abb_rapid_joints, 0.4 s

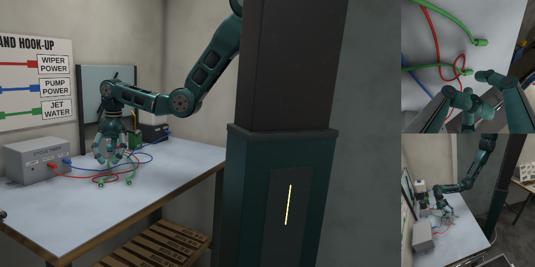R joints -53 26 76 -3 -101 -113, 265 376 63, -59 15 -80, -77 20 61, 32, tips 0 30 106, 19 11 152, -19 11 153. Torso joints 726. Base. Camera -666 398 391, 91 -33 -24, -33 -94 5
MoveAbsJ [-53.2,25.9,76.4,-2.7,-101.4,-112.9], vmax, fine, tool0;
g_MoveTo 32.0;
Set_thumb [0.0,29.5,106.3];
Set_index [19.0,11.0,152.5];
Set_middle [-18.6,10.7,152.6];
Set_torso [726.0];
Set_base [0.0,0.0,0.0];

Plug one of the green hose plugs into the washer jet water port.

MoveAbsJ [-58.9,28.7,68.0,-2.6,-95.4,-116.3], vmax, fine, tool0;
g_MoveTo 31.8;
Set_index [19.1,10.7,152.5];
Set_middle [-18.8,11.2,151.8];
Set_base [0.1,0.0,0.0];
